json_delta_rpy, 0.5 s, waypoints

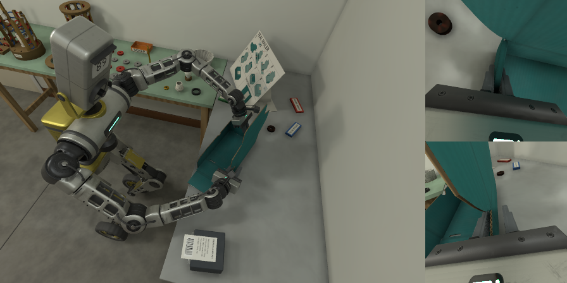R 602 63 54, 29 92 -27, 96 -30 2, 26. L 622 289 39, 47 -17 -87, -33 -94 0, 9. Base. Camera 571 -484 907, -10 61 -79, 97 24 7

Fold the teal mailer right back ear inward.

{"right": {"position": {"x": -28.2, "y": -48.9, "z": -25.6}, "rotation": {"roll": -7.5, "pitch": 3.8, "yaw": -17.6}}, "left": {"position": {"x": 0.0, "y": -0.4, "z": 0.1}, "rotation": {"roll": 0.0, "pitch": 0.0, "yaw": -0.1}, "grip": 0.05}, "base": {"forward": 0.0, "left": -0.1, "turn_left": 0.0}}
